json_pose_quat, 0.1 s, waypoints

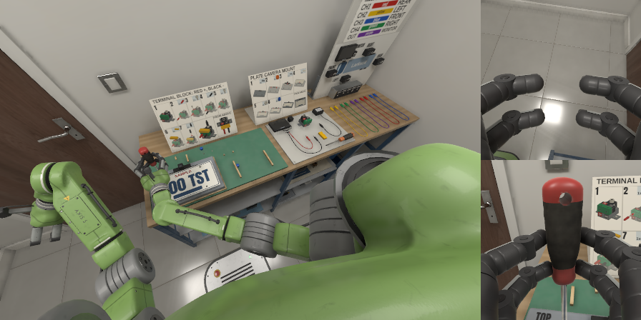R 583 169 218, 99 15 -6, 15 -99 -1, 25, tips 18 -18 145, 18 23 148, -18 20 147, -18 -15 145. L 435 500 216, -10 70 -71, 99 15 0, 30, tips 18 23 130, 18 -23 131, -18 -23 130, -18 23 130. Base. Camera 99 -26 759, 52 -22 -82, -39 -92 0
{"right": {"position": [0.583, 0.169, 0.218], "rotation": [0.055, -0.728, -0.050, -0.682], "gripper": 0.025, "thumb": [0.018, -0.018, 0.145], "index": [0.018, 0.023, 0.148], "middle": [-0.018, 0.020, 0.147], "ring": [-0.018, -0.015, 0.145]}, "left": {"position": [0.435, 0.500, 0.216], "rotation": [0.288, -0.603, -0.700, -0.250], "gripper": 0.030, "thumb": [0.018, 0.023, 0.130], "index": [0.018, -0.023, 0.131], "middle": [-0.018, -0.023, 0.130], "ring": [-0.018, 0.023, 0.130]}, "base": [0.000, 0.000, 0.000]}

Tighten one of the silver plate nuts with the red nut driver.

{"right": {"position": [0.583, 0.167, 0.217], "rotation": [0.081, -0.726, -0.079, -0.679], "gripper": 0.010, "thumb": [0.018, 0.004, 0.136], "index": [0.018, -0.021, 0.121], "middle": [-0.018, -0.021, 0.120], "ring": [-0.018, 0.013, 0.133]}, "left": {"position": [0.436, 0.499, 0.216], "rotation": [0.286, -0.607, -0.698, -0.248], "gripper": 0.029, "index": [0.018, -0.023, 0.130]}, "base": [0.000, 0.000, -0.001]}
